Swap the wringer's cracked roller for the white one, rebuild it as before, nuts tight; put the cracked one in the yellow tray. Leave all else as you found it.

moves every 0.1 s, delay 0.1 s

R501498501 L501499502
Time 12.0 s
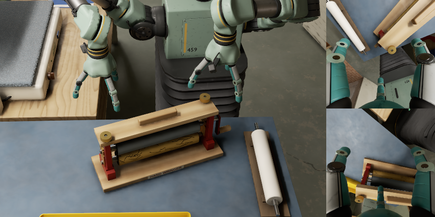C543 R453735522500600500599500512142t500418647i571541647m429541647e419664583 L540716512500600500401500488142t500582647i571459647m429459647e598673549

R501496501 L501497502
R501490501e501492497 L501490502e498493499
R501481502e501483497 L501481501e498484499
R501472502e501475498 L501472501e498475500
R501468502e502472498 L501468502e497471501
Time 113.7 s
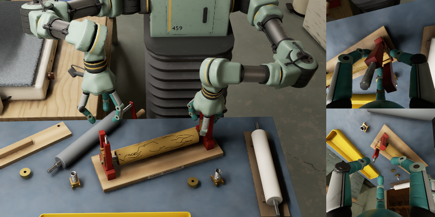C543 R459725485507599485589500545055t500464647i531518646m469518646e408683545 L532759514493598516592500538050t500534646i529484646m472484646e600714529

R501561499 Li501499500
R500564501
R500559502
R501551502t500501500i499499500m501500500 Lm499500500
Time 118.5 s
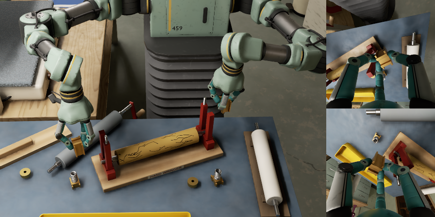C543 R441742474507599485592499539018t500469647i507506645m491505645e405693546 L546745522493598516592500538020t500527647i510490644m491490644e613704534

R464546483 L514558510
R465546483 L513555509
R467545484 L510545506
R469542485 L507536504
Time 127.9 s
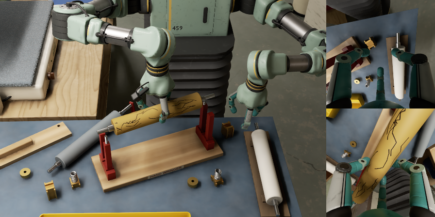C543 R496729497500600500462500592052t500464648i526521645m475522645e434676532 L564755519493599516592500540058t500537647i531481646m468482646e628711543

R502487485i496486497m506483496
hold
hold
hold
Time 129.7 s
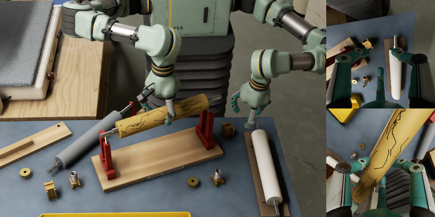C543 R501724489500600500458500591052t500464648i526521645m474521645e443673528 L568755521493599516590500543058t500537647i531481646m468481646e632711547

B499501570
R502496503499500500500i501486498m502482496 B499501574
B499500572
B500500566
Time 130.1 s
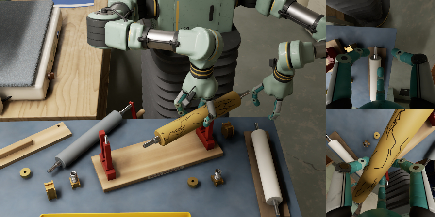C543 R528725488500600500442500581053t500463648i526520645m474520645e462673515 L587756531490598514580500560058t500537647i531481646m468481646e644711570

B500500555
Ri502485498 B500500541
B500500524
hold
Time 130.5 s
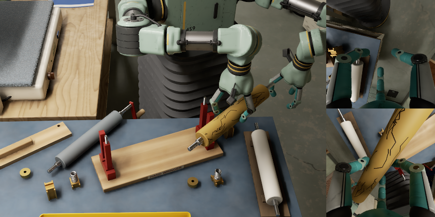C543 R550724491500600499430500571053t500463648i527520645m474520645e481673507 L601755543487598512570500572058t500537647i531481646m468482646e652711590

hold
hold
hold
hold
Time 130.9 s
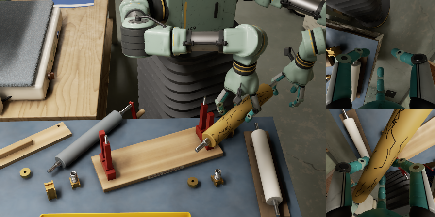C543 R552724492500600500428500570053t500463648i527519645m475520645e482673507 L602755545487598512569500573058t500537647i531481646m468482646e652711592

hold
R491500496499502500500
R482504489498504499500
R468510480497508499500
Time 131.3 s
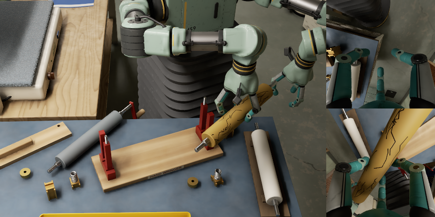C543 R551725492500600499429501570053t500463648i527519645m475520645e482673507 L603755545487598512569500573058t500537647i531481646m468482646e652711592

R459514473497510498500
R451518468497512498500
R448519466496513498500
R447520466496514498500
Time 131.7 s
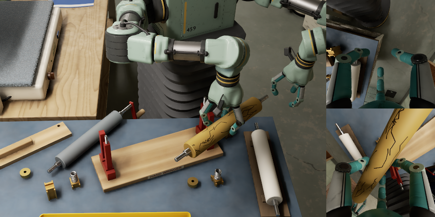C543 R539730483502600496437504577053t500463648i527519645m475520645e470677505 L602755545487598512569500573058t500537647i531481646m468482646e652711592

R448520466495514499500
R448520465495513499500
R449519465495513499500
R448519465496513498500
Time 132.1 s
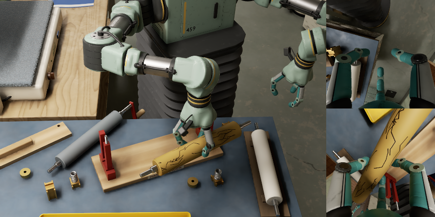C543 R521738470502600491450509586053t500463648i527519645m475520645e456683506 L602755544487598512569500573058t500537647i531481646m468482646e652711592

R449519465496514498500
R448520465496514498500
R449519465495513499500
R448519466495513499500
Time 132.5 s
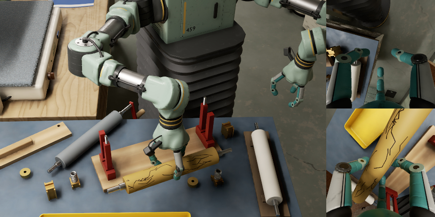C543 R504747456503599487465513593053t500463648i527519645m475520645e445689508 L602755544487598512569500573058t500537647i531481646m468482646e652711592

R449519466495513499500
R449519466495514498500
R450519466495513498500
R452517468495513498500
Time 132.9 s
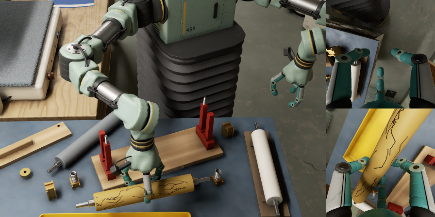C543 R486755444502598482480518596053t500463648i527520645m475520645e439695509 L602755544488599512569500573058t500537647i531481646m468482646e652711592

R455516471496512499500
R464512477496510499500
R474508483497507500500
R486502491
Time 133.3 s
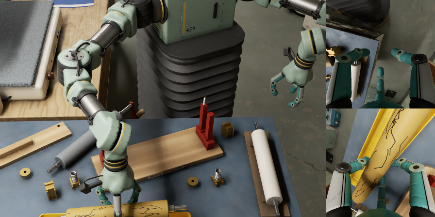C543 R470762432501597478495522597053t500463648i527520645m475520645e438701510 L602755544488599512569500573058t500537647i531481646m468482646e652711592

hold
hold
hold
hold
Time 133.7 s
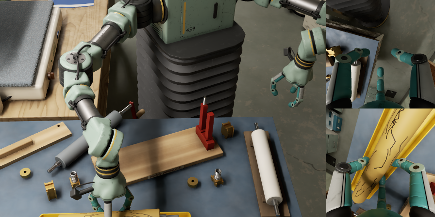C543 R466764429501597476498524597053t500463648i527520645m475520645e438702509 L602755544488598512569500573058t500537647i531481646m468482646e652711592

hold
R501494503
R502494503
hold
hold
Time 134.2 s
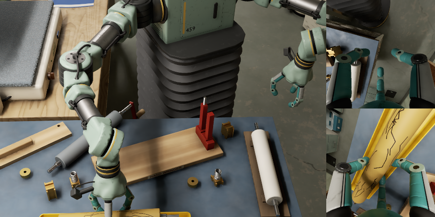C543 R466764429501597476498524597053t500463648i527520645m475520645e438702509 L602755544488598512569500573058t500537647i531481646m468482646e652711592

R501495503
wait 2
R501504500499502502500
R503514497499503503500
R503525497
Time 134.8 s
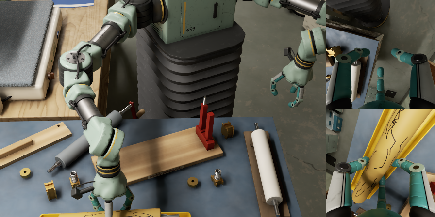C543 R466764429500597476498524597053t500463648i527520645m475520645e438702509 L602755544488599512569500573058t500537647i531481646m468482646e652711592

R503529499
R501525501
R500518503
R500508503
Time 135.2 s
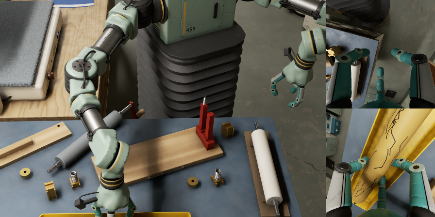C543 R467775428497597476500524597053t500463648i527520645m475520645e442707508 L602756544487598512569500573058t500537647i531481646m468482646e652711592

hold
hold
hold
R501497502
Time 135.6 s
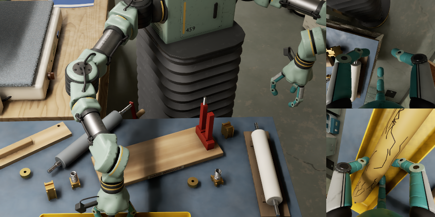C543 R467778428497597476500524597053t500463648i527519645m475520645e442709508 L602755544488599512569500573058t500537647i531481646m468482646e652711592

R501500502t500520494i499493499m503490498
R501501502t500507499i500496500m500496500
Rt500499500i501500500m499500500
Rt500497500i502500500m498500500
Rt500497499i504501500m496501500
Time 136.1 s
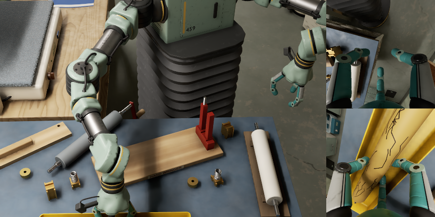C543 R467778428497597475500525597054t500462648i527520645m475521645e442709508 L602755545487599512569500573058t500537647i531481646m468482646e652711592

Rt500497499i505502500m495502500
Rt500491499i512504501m487503501
Rt500494499m487502501
Ri509502501m488502501
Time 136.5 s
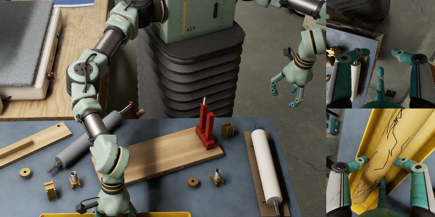C543 R467779428497597475500525597065t500457647i532523645m469524645e442709508 L602755544487598512569500573058t500537647i531481646m468482646e652711592

R500497502i506500501m491500501
R500495502t500501500i501499501m493499501
R500487502i499499500m500498500
R501475502t500495500i503502500m497502500
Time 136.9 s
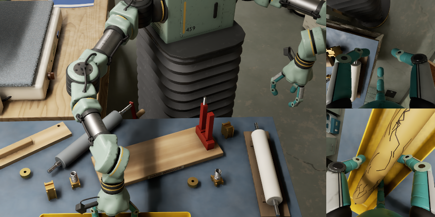C543 R467778428497597475500525597081t500453647i542524647m456525647e442709508 L602755545488599512569500573058t500537647i531481646m468482646e652711592

R504462503500498500500t500487500i511506500m490506500
R511456507501496501500m489506500
R527465516502489501500m494504500
R544480525503482502500m500501500
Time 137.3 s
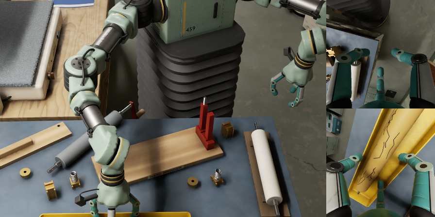C543 R468768428498597475498525597099t500443647i549528647m449529647e441704508 L602755544488599512569500573058t500537647i531481646m468482646e652711592

R557492532503477503500
R561496533504475503500m501499500
R562497534504475503500
R562497533504475503500
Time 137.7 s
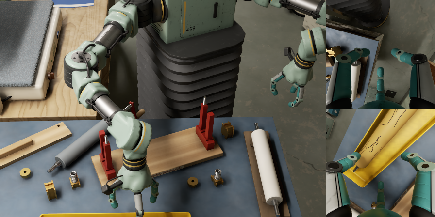C543 R485764437500598478474521594103t500441647i552530647m448530647e443700507 L602755545487599512569500573058t500537647i531481646m468482646e652711592

R562497534504475502500
R562497533504474502500
R562497533504474502500
R561497533503475503500
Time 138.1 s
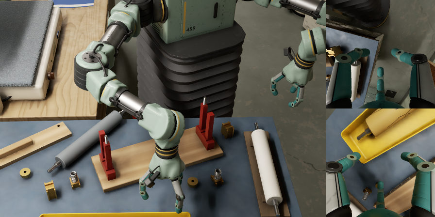C543 R506763448503599483447516583103t500441647i552530647m448530647e451698505 L602755545487598512569500573058t500537647i531481646m468482646e652711592

R561497533503475503500
R561497533503475503500
R562497533504474502500
R561497533504475502500
